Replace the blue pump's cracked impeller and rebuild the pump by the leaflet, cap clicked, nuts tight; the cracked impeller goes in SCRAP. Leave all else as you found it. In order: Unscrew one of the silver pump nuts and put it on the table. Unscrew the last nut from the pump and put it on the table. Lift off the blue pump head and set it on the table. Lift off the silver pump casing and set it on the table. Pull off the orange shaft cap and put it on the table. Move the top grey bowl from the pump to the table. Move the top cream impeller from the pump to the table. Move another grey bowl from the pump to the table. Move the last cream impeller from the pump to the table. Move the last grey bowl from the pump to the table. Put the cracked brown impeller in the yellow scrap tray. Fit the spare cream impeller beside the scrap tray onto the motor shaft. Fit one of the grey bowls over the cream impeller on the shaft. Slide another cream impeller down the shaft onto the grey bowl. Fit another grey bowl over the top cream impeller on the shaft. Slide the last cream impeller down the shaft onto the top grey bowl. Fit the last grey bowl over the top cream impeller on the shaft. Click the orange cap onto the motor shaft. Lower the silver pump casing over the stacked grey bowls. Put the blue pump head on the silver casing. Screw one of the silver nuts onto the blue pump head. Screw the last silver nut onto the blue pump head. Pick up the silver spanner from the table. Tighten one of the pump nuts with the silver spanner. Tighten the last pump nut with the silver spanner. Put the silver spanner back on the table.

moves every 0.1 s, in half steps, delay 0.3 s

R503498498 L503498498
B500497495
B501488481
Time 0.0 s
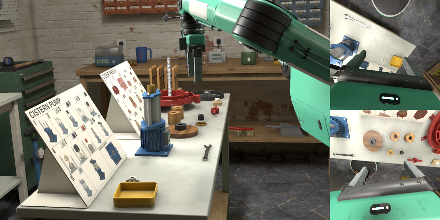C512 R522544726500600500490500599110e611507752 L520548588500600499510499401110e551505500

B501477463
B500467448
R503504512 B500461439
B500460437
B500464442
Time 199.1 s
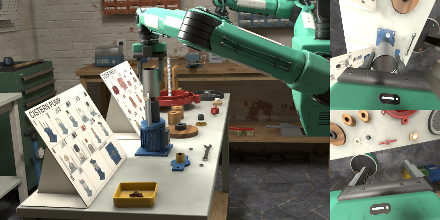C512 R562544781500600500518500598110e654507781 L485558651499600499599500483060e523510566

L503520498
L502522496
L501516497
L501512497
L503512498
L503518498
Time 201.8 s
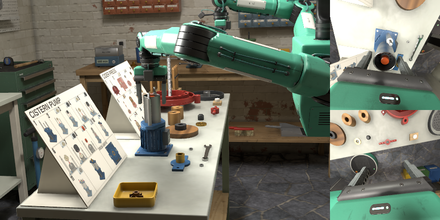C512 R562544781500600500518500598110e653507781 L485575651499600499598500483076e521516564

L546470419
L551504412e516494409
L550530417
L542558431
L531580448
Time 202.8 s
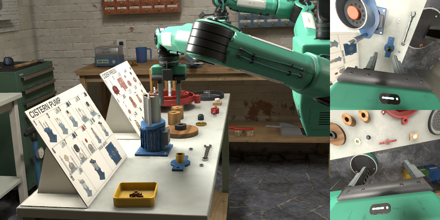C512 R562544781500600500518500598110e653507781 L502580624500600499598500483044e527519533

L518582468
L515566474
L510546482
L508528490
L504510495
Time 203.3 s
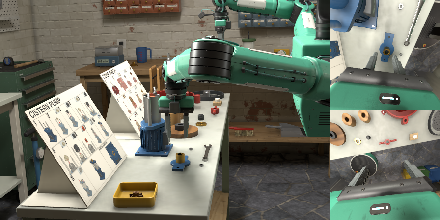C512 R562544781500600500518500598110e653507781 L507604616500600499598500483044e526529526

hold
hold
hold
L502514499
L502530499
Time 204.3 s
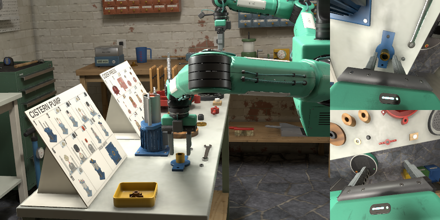C512 R562544781500600500518500598110e653507781 L508617614500600499598500483044e525535526

hold
hold
L502498496500500500460
L502498496500500500460
L501498497500500500460
hold
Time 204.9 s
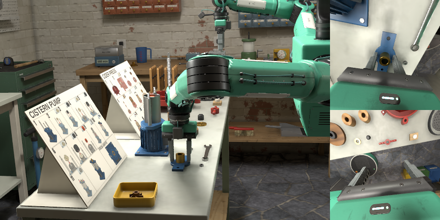C512 R562544781500600500518500598110e653507781 L508620614500600500598500482044e525536527

hold
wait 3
L502480499
L500458500
L495428508
L493406516
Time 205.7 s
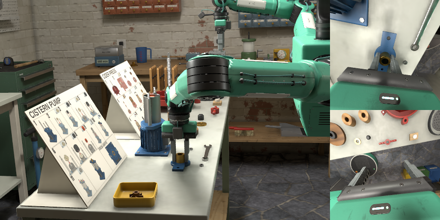C512 R562544781500600500518500598110e653507781 L508619614500600499598500483030e525535527

L487392525e503452517
L483390529e503448524
L482388532e502450529
L482390532e502450534
L482390532
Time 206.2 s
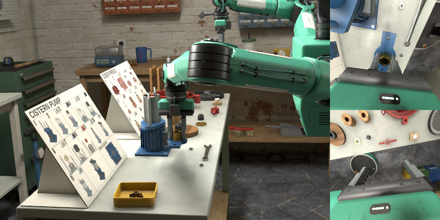C512 R562544781500600500518500598110e653507781 L505596619500600499598500483030e526525530

L481390533
L480394536
L475400544
L465426562
L454452578e488482595
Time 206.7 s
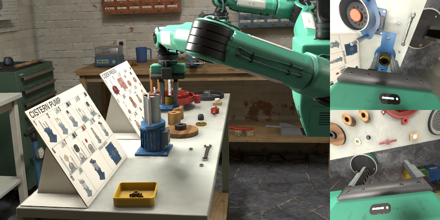C512 R562544781500600500518500598110e653507781 L499568628500600499598500483030e527513539

L452474585502500499500e488492602
L456488577
L470506550501500502500
L486518523
L495516503
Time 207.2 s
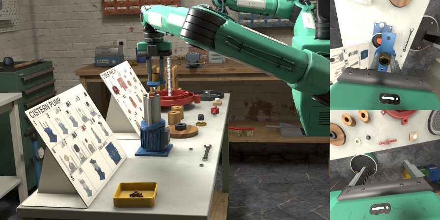C512 R562544781500600500518500598110e653507781 L487556648501600499598499483030e524509562

hold
hold
hold
L503506501
L502514499498500501500
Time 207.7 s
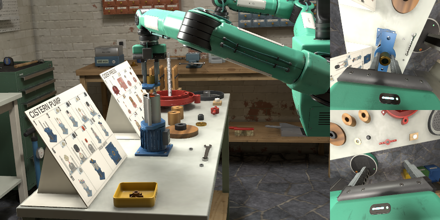C512 R562544781500600500518500598110e654507781 L485559651500600500598500483030e523510565

L502516499
L502512499
L502510496
L502508496
L501512497
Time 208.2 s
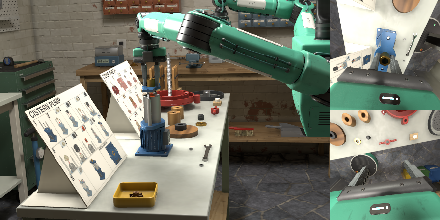C512 R562544781500600500518500598110e654507781 L485563652499600499598500483030e522512566

L502510499
L502510496
L503508498
L503506498
hold
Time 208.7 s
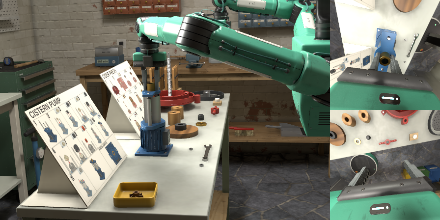C512 R562544781500600500518500598110e654507781 L485567652499600499598500483030e521513566

hold
hold
L501498497500500500514
hold
hold
hold
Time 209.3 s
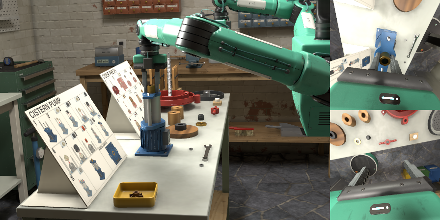C512 R562544781500600500518500598110e654507781 L485568652499600499598500483033e521514565

L502488496
L502472496
L508452490500500500496
L518438479500498500500
L536448459501494502489
L557482433500492500500e515478427
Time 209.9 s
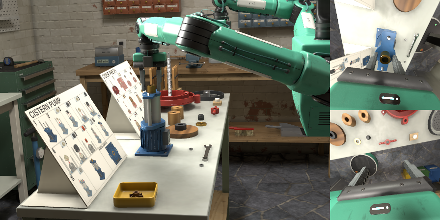C512 R562544781500600500518500598110e653507781 L485564651499600499598500483041e522512565

L566516421502492499495
L564544425502492499500
L556568434500492500500
L548584444499492498500
L544590449499492498500
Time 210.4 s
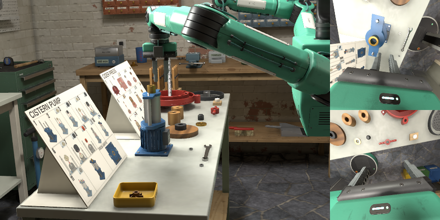C512 R562544781500600500518500598110e653507781 L497559638499600499599501488024e526508547

L544592449500494500500e504532450
L544590449500494500500
L544588449500494500500
L544590449502494499500
L543592447502494499500
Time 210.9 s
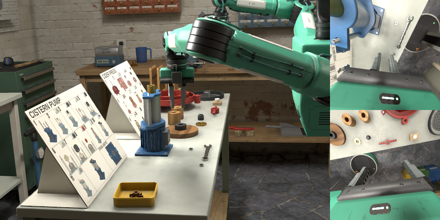C512 R562544781500600500518500598110e653507781 L510582624499600499600501494024e528517532

L540586451500494500500e505538464
L538580455500494500500e506530472
L532562464500496500500e505528478
L524546473
L514526484500498500500
